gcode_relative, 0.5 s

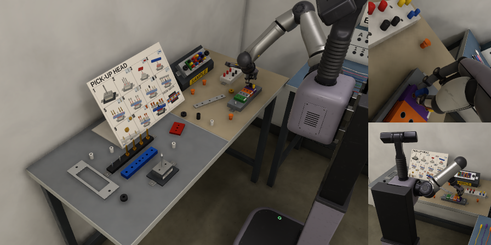R 415 -311 911, 0 0 -100, -9 -100 0, 0, tips 10 32 105, 19 48 106, 5 38 53, -8 36 47. Base. Camera -48 1016 1833, 40 -64 -65, -85 -53 0

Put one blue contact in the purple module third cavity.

G91 G1 X0.0 Y-0.4 Z0.5 A0.0 B0.0 C0.0 S0.4
M100 (thumb) -5.5 -16.3 5.1
M100 (index) 4.2 18.0 7.5
M100 (middle) 0.0 0.1 0.1
